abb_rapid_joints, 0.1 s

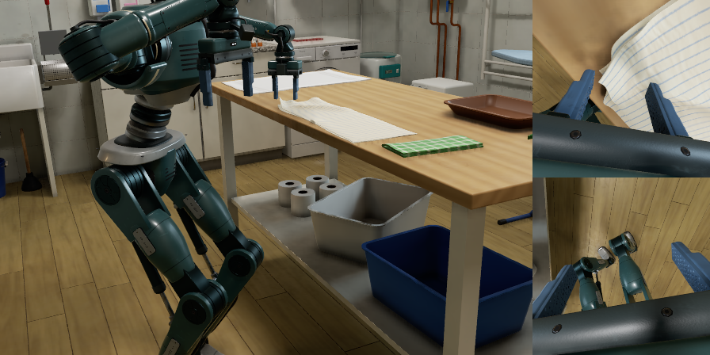R joints 100 69 -75 127 -72 107 -98, 330 -267 728, 0 0 -100, -34 -94 0, 110. L joints 77 127 -90 126 -88 77 -91, 174 509 578, 0 -2 -100, 100 1 0, 60. Torso joints 362. Camera 860 -1364 944, -36 88 -31, 93 37 -5
T_ROB_R: MoveAbsJ [100.0,68.6,-74.8,127.3,-71.8,106.6,-98.3], vmax, fine, tool0;
T_ROB_R: g_MoveTo 110.0;
T_ROB_L: MoveAbsJ [77.1,127.2,-90.0,126.1,-88.5,77.3,-90.8], vmax, fine, tool0;
T_ROB_L: g_MoveTo 60.0;
Set_torso [361.6];

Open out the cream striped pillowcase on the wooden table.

T_ROB_L: MoveAbsJ [77.0,127.9,-86.5,126.3,-86.3,80.1,-91.2], vmax, fine, tool0;
